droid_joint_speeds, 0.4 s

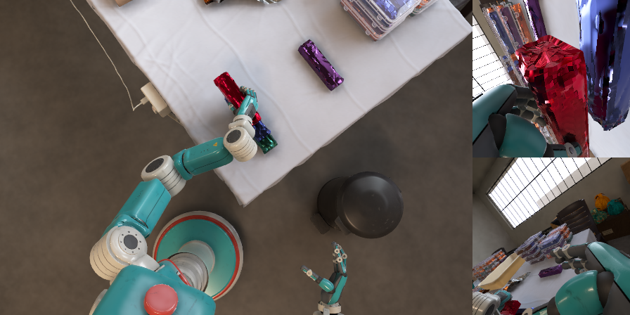R joints 23 63 -15 125 -74 19 -125, 355 -98 246, 4 100 0, 100 -4 2, 63, tips 10 -8 81, 14 69 82, 3 70 83, -8 70 80, -19 69 68. L joints 42 26 -21 90 -16 -85 -9, 445 292 95, -3 79 -61, -100 1 5, 37, tips 10 -7 82, 14 -55 83, 2 -53 82, -8 -49 81, -18 -49 72. Torso joints 279. Camera 295 92 1003, 6 9 -99, 80 -60 -1

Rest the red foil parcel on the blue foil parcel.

[0.00, 0.00, 0.00, 0.00, 0.00, 0.00, 0.00, 0.00, 0.000, 0.000, 0.000, 0.000, 0.000, 0.000, 0.000, 0.000, 0.000, 0.000, 0.000, 0.000, 0.000, 0.000, 0.000, 0.00, -0.02, -0.02, -0.02, -0.03, 0.00, 0.02, 0.66, 0.000, 0.000, 0.000, -0.002, 0.000, 0.002, 0.000, 0.000, 0.000, 0.000, 0.000, 0.000, 0.000, 0.000, 0.000, 0.000]
